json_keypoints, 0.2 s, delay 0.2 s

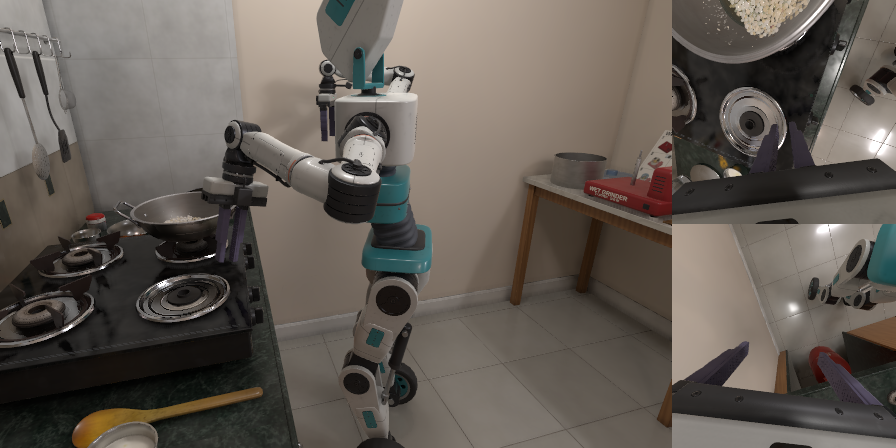R 295 -441 296, 0 0 -100, 0 100 0, 128. L 314 452 171, 16 20 -97, -62 -74 -26, 20. Base. Camera -93 1163 545, 21 -91 -36, -98 -21 -2
{"right": {"points": [295.1, -441.2, 416.0, 295.1, -515.2, 296.0, 295.0, -367.2, 296.0]}, "left": {"points": [294.7, 428.0, 287.3, 301.8, 437.7, 166.2, 326.7, 467.1, 176.7]}, "base": [0.0, 0.0, 0.000]}

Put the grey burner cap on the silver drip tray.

{"right": {"points": [316.7, -431.8, 391.0, 306.5, -500.2, 268.1, 321.0, -353.0, 274.2]}, "left": {"points": [311.4, 428.6, 308.5, 315.7, 434.4, 187.1, 340.8, 464.2, 196.0]}, "base": [0.3, -0.1, 0.000]}
